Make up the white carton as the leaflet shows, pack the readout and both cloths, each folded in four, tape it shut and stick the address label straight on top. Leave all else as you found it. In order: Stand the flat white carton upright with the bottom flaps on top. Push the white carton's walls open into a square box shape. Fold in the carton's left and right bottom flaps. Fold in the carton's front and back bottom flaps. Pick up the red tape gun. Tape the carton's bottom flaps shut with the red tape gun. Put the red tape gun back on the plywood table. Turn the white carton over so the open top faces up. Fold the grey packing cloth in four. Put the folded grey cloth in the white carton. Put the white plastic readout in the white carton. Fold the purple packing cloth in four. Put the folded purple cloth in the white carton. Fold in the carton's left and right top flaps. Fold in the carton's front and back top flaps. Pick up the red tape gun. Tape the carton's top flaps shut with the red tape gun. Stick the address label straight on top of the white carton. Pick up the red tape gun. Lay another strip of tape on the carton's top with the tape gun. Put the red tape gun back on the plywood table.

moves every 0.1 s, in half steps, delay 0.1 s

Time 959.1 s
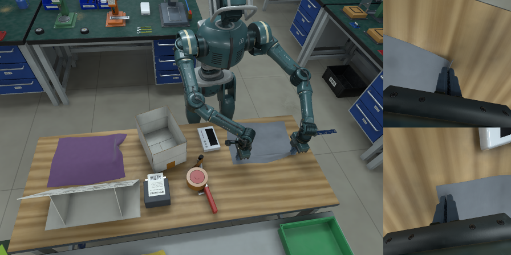C552 R584788422500600500484500599008e519718458 L662789434500600500516500401003e662712506

R500508506500500500540e497496499
R498508507500500500537
R498506507
R500506506
R500508506
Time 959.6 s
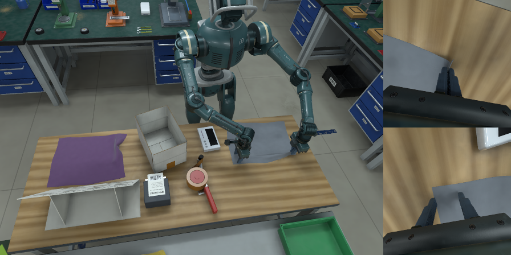C552 R583790424500600500484500599053e519718458 L662789434500600500516500401003e662712506

R499510504
R498512501
R500512500
R500510500
R500506500
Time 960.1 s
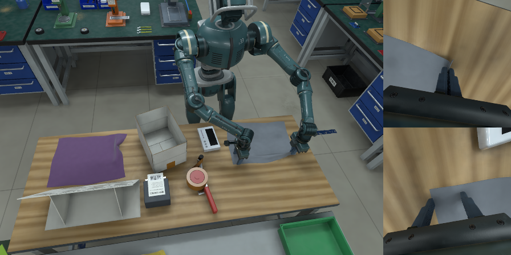C552 R583793425500600500484500599058e519719459 L662789434500600500516500401003e662712506

hold
hold
R501504502500500500496
R499504504500500500490
R498504507
R498504505503500501496
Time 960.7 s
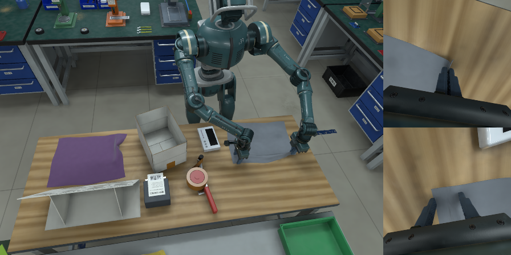C552 R584793425500600499484501599048e519719459 L662789434500600500516500401003e662712506

R498502505
R498504507501500502496
R498504507
R498504507502500499495
R498504505
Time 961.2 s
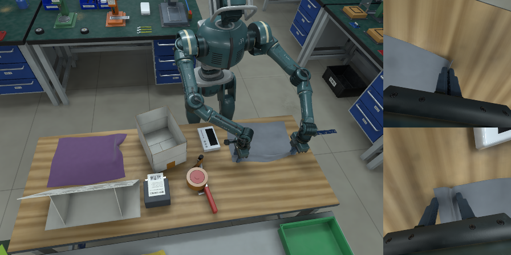C552 R583793426500600499484501599040e518719459 L662789434500600500516500401003e662712506

R498504505501500502496
R496504508501500502500
hold
hold
hold
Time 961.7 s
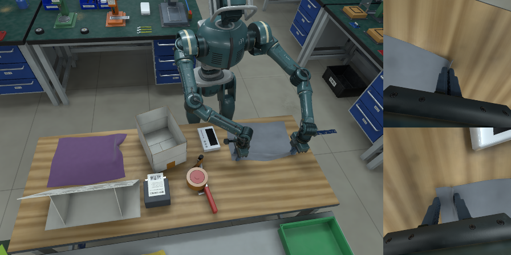C552 R583793428500600500484500599032e517720459 L662789434500600500516500401003e662712506

hold
R498504505500500500496
R498504507500500500490
R498502505503500501490
R498502505503500501497
R498504505
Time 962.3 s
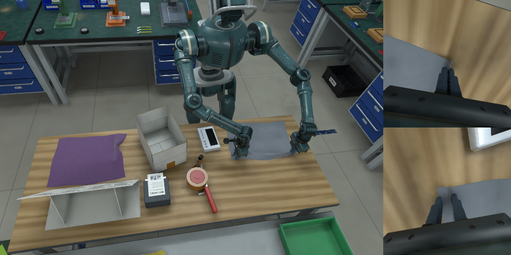C552 R583793429500600500484500599021e516720459 L662789434500600500516500401003e662712506

R498504507500500500494
R498504507
R498504505500500500493
R498504505501500502493
R498504505
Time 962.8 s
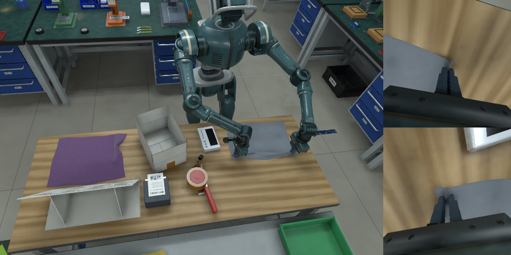C552 R583793430501600500484500599005e515720459 L662789434500600500516500401003e662712506

R498504505500500500495
R498504505
R498504505
R498504505
hold
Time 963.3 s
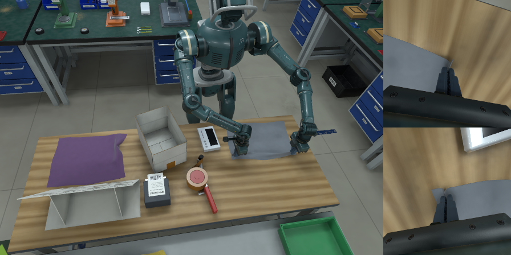C552 R583793431501600499484501599002e515720459 L662789434500600500516500401003e662712506

hold
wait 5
R498492501
R498482501
R500476500
R500478500
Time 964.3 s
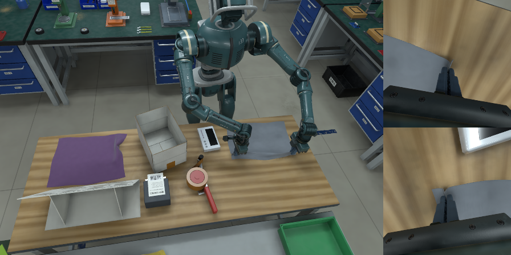C552 R582791432500600500484500599002e514719458 L662789434500600500516500401003e662712506

R500484500
hold
hold
hold
R499482504 L500478506
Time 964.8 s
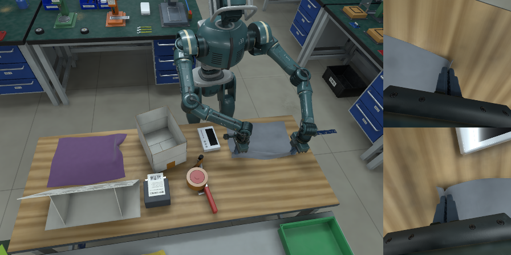C552 R582788432500600500484500599002e513718457 L662789434500600500516500401003e662712506

R500466511498500501500 L500458513497500499500
R500464513496502501500 L500458517
R501474515 L498470520498500501500
R499478515497500499500 L498476520496500501500
R500478517496500499500 L499474522496502499500
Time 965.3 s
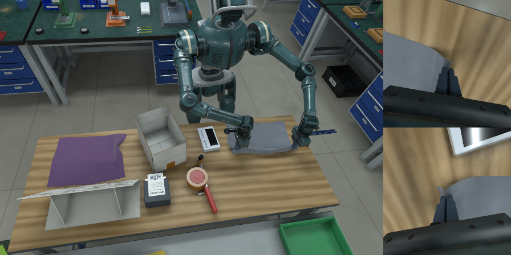C552 R582781435500600498485502599002e511715456 L662780438500600498516498401003e669708511

R499478522496502499500e490486495 L499474526496502499500
R499480526494502500500 L499478532496502499500
R499482528494502500500 L497480535494502500500
R500482530494502500500 L497480535494502500500
R500486530494502500500 L498484537494500500500
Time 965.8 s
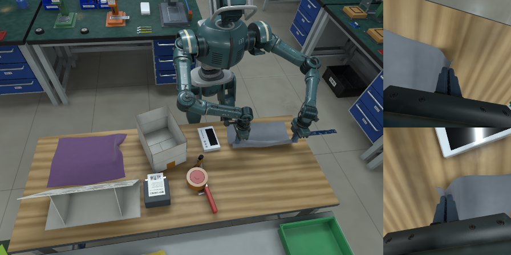C552 R582775442500600492486508599002e508713455 L661774447501600492514492401003e677704521

R501492532494502500500 L498490541494502500500
R499494534493502498500 L498494543494502500500
R499496534493500498500 L499494540494502500500
R499502534494500500500 L498500543494502500500
R499508534494502500500 L498510543494502500500
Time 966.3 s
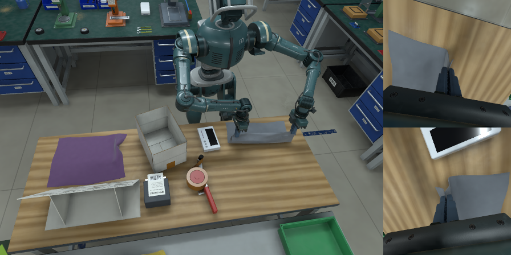C552 R582773451501599486487514598002e506713455 L661771458501599485512485402003e684702534

R499510534493502498500 L498514541494502500500
R499510534491502499500 L498512541494502500500
R501514532491502499500 L498516541494502500500
R501518532493502498500 L499522539493502498500
R501522532494502500500e510510503 L499526539493502498500
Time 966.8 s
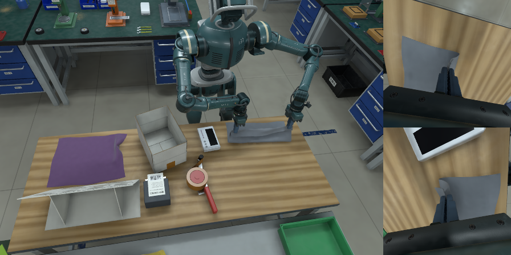C552 R582776460502598479490521597002e507715456 L660775470502598479510479403003e688702546

R500522530494502500500 L499526539494502500500e506494536
R499522528493500498500 L500526536494502500500
R499522526493500498500 L498524530
R500522525496502499500 L498526530496500499500
R500520523496502499500 L499526528496500499500
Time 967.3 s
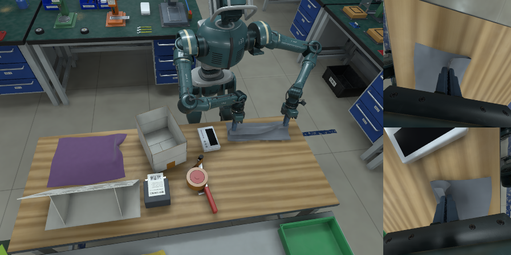C552 R582783468502596473491527596002e510719458 L660782479502596473509473404003e689701556

R498514513 L500516519
R499504504
hold
hold
L500500500
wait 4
R501508502498500501500 L501510504497502499500
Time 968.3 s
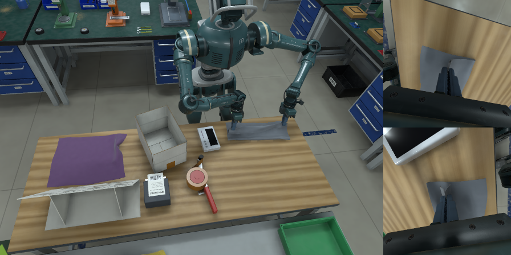C552 R581785471502596472492528596002e511721459 L660785482502596472509472404003e689702559

R503516501496500499500 L505518507496502499500
R503518503 L505522509
R501516504497502499500 L505520507497500499500
R501510502 L501512504
hold
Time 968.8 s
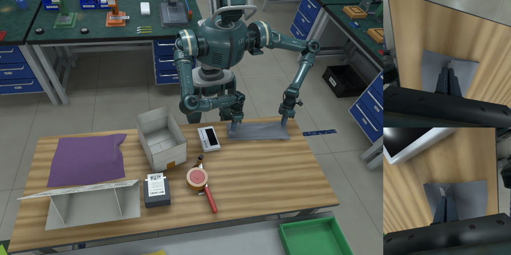C552 R582788471503595469493531595002e512723460 L661790484503595470508469405003e689703560

L500500500
hold
R500500500500500500540 L500500500500500500540
R498500501500500500540 L500500500500500500540
R499500503500500500540 L501500502500500500538
R499500504500500500533
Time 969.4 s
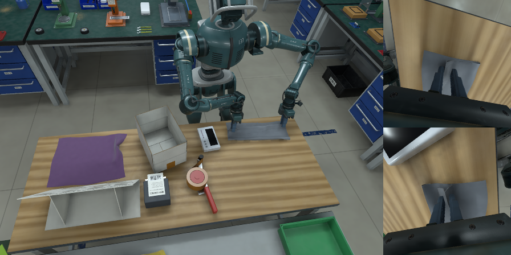C552 R582789472503595469493531595016e512724460 L661790484503595469508469405021e689703560

L499498504
R501500502
R499498504 L499498504
R500492511 L500492506
R499484515 L500486511
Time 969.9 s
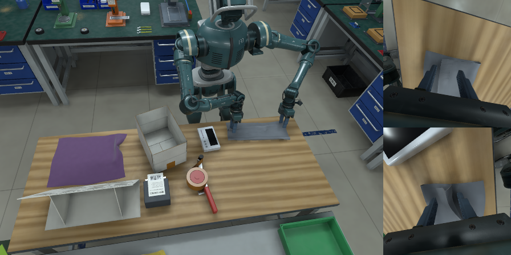C552 R582789473503595469493531595045e512724460 L661789485503595469508469405045e689702561

R498480518 L500482511
R498482520 L500482511
R500482519 L500482511
R500480517 L500480511
R500468506507500502500 L499468503507500502500
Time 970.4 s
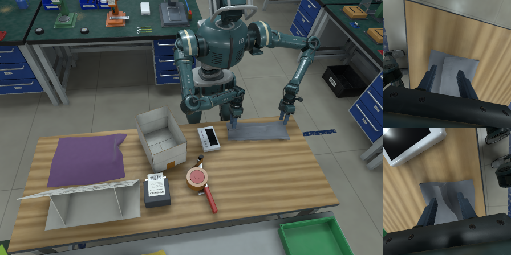C552 R581783478503595469493531595045e513723460 L660785488503595469508469405045e689700565

R501456496515500501500 L502456493515500501500
R500452487518500502500 L500450487518500502500
R500454489518500502500 L500454489518500502500
R502470493511500500500 L500472494511500500500
L499492498
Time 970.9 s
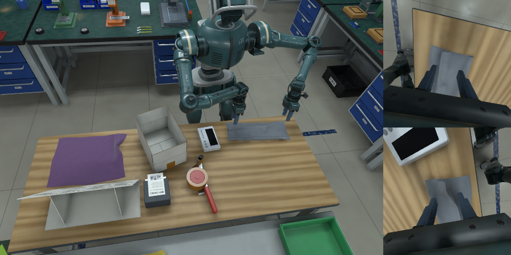C552 R581772477502598482492518598045e511719458 L660773487501598482508482402045e690698563

hold
hold
hold
R500518477507500502493 L499516468508500499493
R501534453516498503500e480500498 L500532439515500501500e492520412
R499540443518498502500e480500498 L499538426518500502500
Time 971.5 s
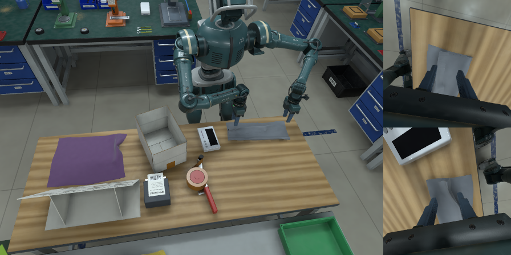C552 R582774473501599486492514599039e510718457 L660775482501599486508486401039e689699558

R500536447517500500500 L500538428515500501500
R501536449517500500500 L497538431515500501500
R502536451515498501500 L499536437515500501500
R502534470 L498532458
R501530491502500499500 L500530487502500499500
